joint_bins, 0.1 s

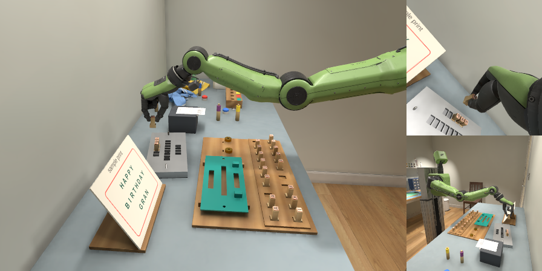R joints 68 5 42 -65 -15, 800 -235 154, 15 -20 -97, 98 12 12, 2, tips 15 35 124, 16 57 126, 7 45 63, -11 43 56. Torso joints 616. Base. Camera 634 582 482, 1 -91 -42, -100 -2 3

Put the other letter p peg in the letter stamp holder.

122 129 128 134 130 0 128 128 128 128 128 128 128 128 128 128 128 128 128 128 128 128
